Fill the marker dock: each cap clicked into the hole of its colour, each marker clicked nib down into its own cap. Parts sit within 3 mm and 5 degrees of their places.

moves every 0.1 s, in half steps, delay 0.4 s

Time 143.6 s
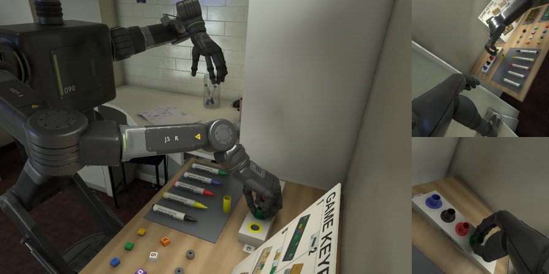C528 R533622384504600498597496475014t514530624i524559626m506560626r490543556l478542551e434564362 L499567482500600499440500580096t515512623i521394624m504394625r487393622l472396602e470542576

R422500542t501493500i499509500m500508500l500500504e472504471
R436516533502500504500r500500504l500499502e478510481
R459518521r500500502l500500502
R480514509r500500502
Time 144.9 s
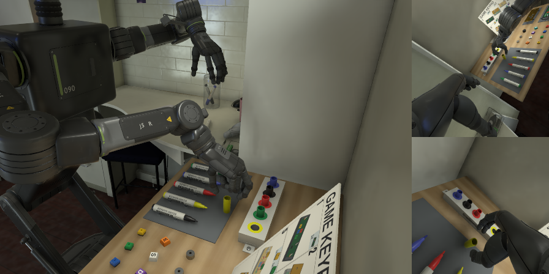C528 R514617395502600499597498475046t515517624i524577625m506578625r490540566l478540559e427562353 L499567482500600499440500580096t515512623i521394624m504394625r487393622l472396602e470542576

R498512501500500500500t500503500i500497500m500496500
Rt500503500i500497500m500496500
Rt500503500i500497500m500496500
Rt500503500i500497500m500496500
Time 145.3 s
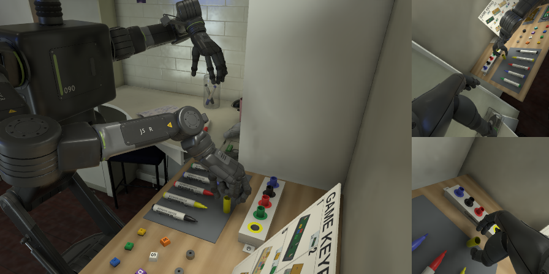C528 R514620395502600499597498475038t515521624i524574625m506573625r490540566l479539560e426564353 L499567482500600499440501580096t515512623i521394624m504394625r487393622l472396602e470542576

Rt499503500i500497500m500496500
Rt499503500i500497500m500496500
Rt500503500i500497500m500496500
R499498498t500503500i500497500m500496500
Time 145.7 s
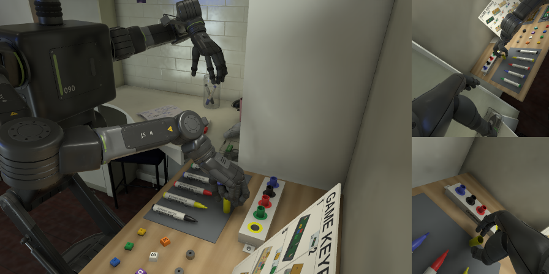C528 R514623396501600500597498474029t516524624i524569625m506568625r490540566l479539560e427565354 L499567482500600499440501580096t515512623i521394624m504394625r487393622l472396602e470542576

Rt500503500i500497500m500496500
Rt500504500i500497500m500496500
R497498499i500497500m500495500
R497496499t500499500i500497500m499500500
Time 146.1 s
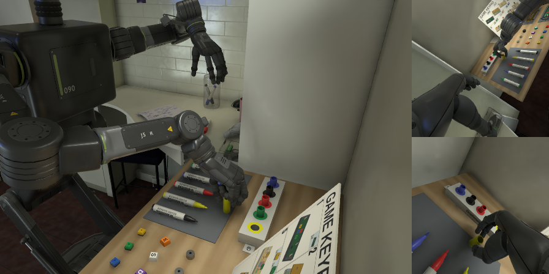C528 R514623396502600500597498474022t515528624i524566625m506563625r490540566l479539560e427565354 L499567482500600499440500580096t515512623i521394624m504394625r487393622l472396602e470542576

R498490496i500497501m500501500
R502478490500500496500i500497501
R510464478499500494500i500496500
R521456460498500490500i500494500
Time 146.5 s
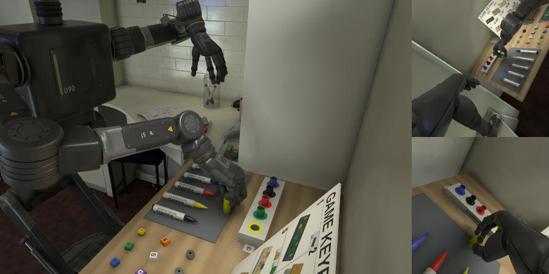C528 R514623396502600500597498474015t515530624i524562625m506559626r490540566l479539560e427565354 L499567482500600499440500580096t515512623i521394624m504394625r487393622l472396602e470542576

R532452439497500488500i500494499e493474484
R539460430496500486500t500503499i500499499m500498499e491478484
R540474427495500485500t501509498i499498498m500496498r500501498l500500499e491488489
R535492436496500486500t501511497m500495498r500500497l500500497e493500494
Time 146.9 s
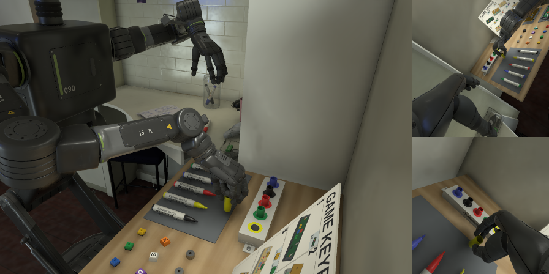C528 R515620394504600499597496474016t515529624i524559626m506560626r490540566l479539560e426564353 L499567482500600499440500580096t515512623i521394624m504394625r487393622l472396602e470542576

R523506454497500488500t501510498i499496499l501500497
R512510473499500492500t501510497i499494498m499495498r500500497
R505506487t501510498r500500497l501501497
R500502496t501511498i498493498
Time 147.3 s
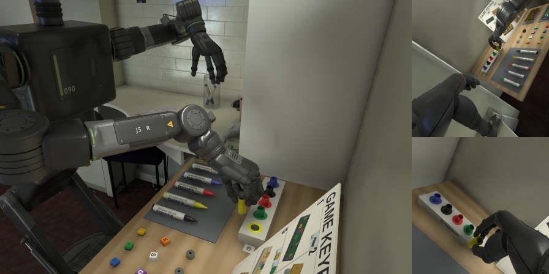C528 R522612383511599497596489474014t515528624i524556625m506559625r490540566l479539560e424560350 L499567482500600499440501580096t515512623i521394624m504394625r487393622l472396602e470542576

Rr500500497
Rt501511497r500500497l500500498
hold
hold
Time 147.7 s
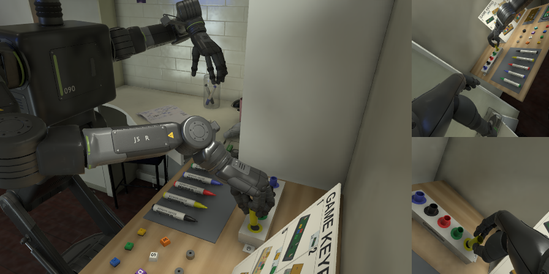C528 R527613374518598495595482475011t515531624i524557625m506558625r490540562l479539556e423562349 L499567482500600499440500580096t515512623i521394624m504394625r487393622l472396602e470542576

R497506499501500497500r499501498l500501498
R499512498502500495500
R499516498
R499514498r500502499l500501499
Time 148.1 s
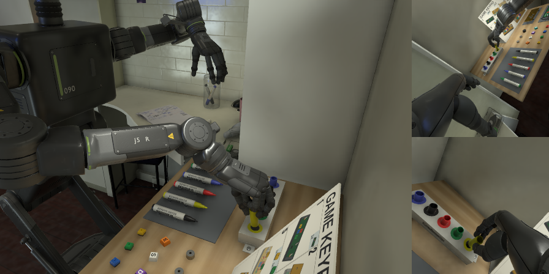C528 R527614374518598495595482475011t515531624i523557626m506558625r491540559l479540553e423562349 L499567482500600499440501580096t515512623i521394624m504394625r487393622l472396602e470542576

R498510501501500502500
R497506499502500504500
R503504497503500512500
R507504497506500517500
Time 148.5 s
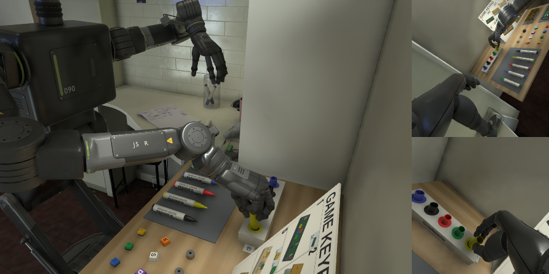C528 R527616374520598496595480475011t515531624i523557626m506558625r490541557l479541551e423564349 L499567482500600499440500580096t515512623i521394624m504394625r487393622l472396602e470542576

R506500499505500515500
hold
hold
hold
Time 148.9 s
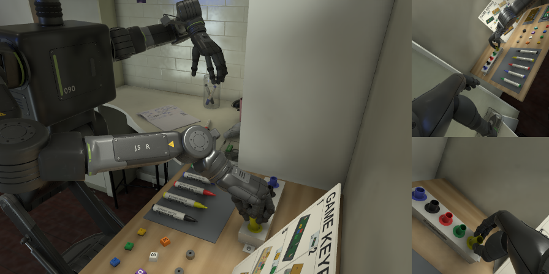C528 R527618374518598497595482474011t515531624i523557626m506558625r490542556l478541551e424564350 L499567482500600499440500580096t515512623i521394624m504394625r487393622l472396602e470542576

hold
R501506497500500504500t501513496i499492497m500495498
R504514498502500510500t501514496m500494498
R502520499t501516495i498490496m500493497
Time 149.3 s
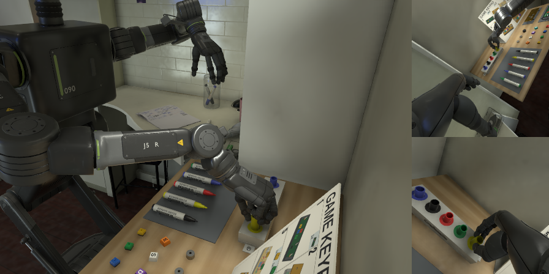C528 R528618374510600499596490474011t515531624i523557626m506558625r490542556l478541551e426563352 L499567482500600499440500580096t515512623i521394624m504394625r487393622l472396602e470542576

R500522500502500504500r500501499
R497520497
R495522498t502517495
Rt502519493i498490496m500492497
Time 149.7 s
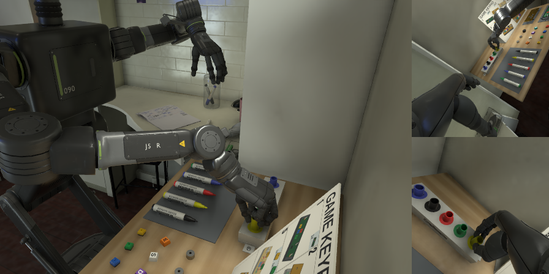C528 R529620374507600500596493474011t515531624i524556626m506558625r490542556l478541551e428563354 L499567482500600499440500580096t515512623i521394624m504394625r487393622l472396602e470542576

Rt503522493i498489496m500491497
Rt503523492
Rt503522492i498489496m499490496
hold
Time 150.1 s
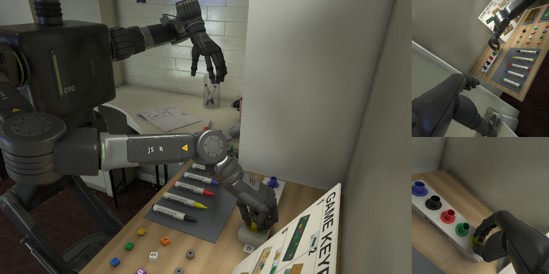C528 R529622374506600500596495474010t514531624i523556625m506557624r490543556l478542551e428564355 L498567483500600499440501580096t515512623i521394624m504394625r487393622l472396602e470542576

R497510499
R497498499
R498492496e501488497
hold
R497494499t503518494i497490496m500491496
R497494499t503521493i497489496m500490496
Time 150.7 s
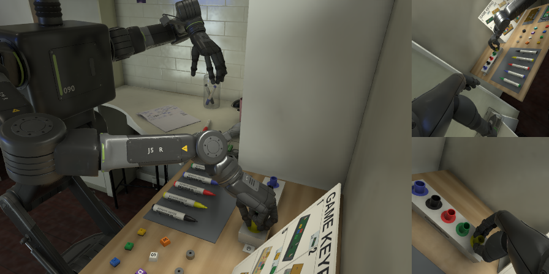C528 R529623374506600500596495474009t514532624i524555625m505558625r490543556l478542551e428564355 L498567483500600499440501580096t515512623i521394624m504394625r487393622l472396602e470542576

Rt503519494i497490496m500491496
Rt502515496i498492497m500493497
R497496499t501505499i499497499m500498499
R497498499t500500499i500501500m500501500
Rt500499500i500501500m500502500
R497492499t500499500i500502500m500502500
R495480502500496500500t500498500i500502500m500502500
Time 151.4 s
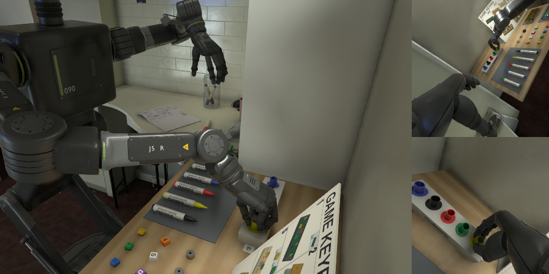C528 R529622374505600500596495474010t514531624i524556626m505558625r490543556l478542551e428563354 L499567482500600499440500580096t515512623i521394624m504394625r487393622l472396602e470542576

R492466506498492501500t500495500i500507500m500506500r500499501l500499501
R482456523495482502500t501490500i500513500m500511500r500499502
R472452541493470503500t501487500i500517499m500517499r500498506l500499504
R466468555491460504500t501491500m501512500r500499504l500499504
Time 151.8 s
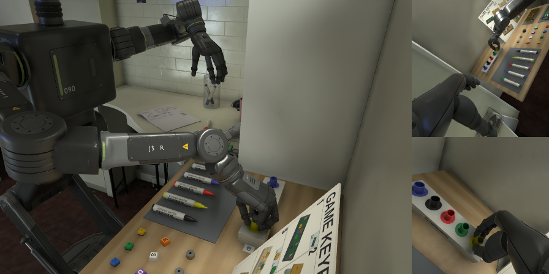C528 R529622374505600500596495474015t514529624i524558626m505560625r490543556l478542551e428563354 L499567482500600499440501580096t515512623i521394624m504394625r487393622l472396602e470542576

R463484559489456505500t500496500i500507500r500497505l501499506
R469504549491464504500r500498504
R480510533493474503500l501499504
R489508514496486502500r500500502l500500502e503496501
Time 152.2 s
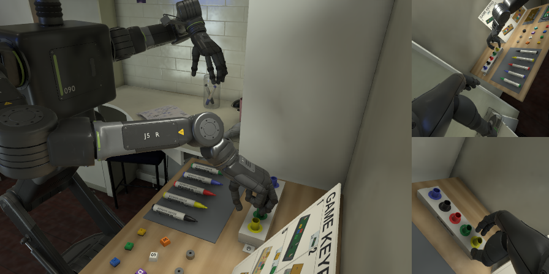C528 R525613380504600497599496489040t515519624i524573625m506574625r490541559l478540553e427559352 L499567482500600499440500580096t515512623i521394624m504394625r487393622l472396602e470542576

hold
R497498499r500501501l500500501
Rr500501501
hold
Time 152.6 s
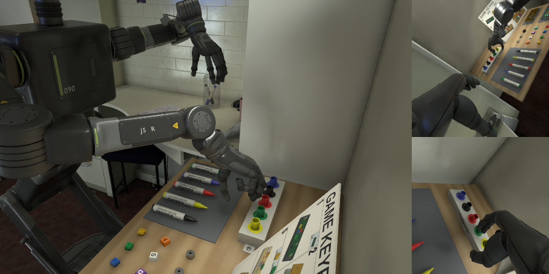C528 R520614388502600491599499512046t515516624i524577626m506577625r490539564l479539559e426558351 L499567482500600499440500580096t515512623i521394624m504394625r487393622l472396602e470542576

Rt500499500i499501500m500499500
Rt500493501i498508501m499489495
Rt500483501i495519501m498474479
Rt501476499i495521499m499468460
Rt501478498i494520497m501480461
Ri496512497m501491473
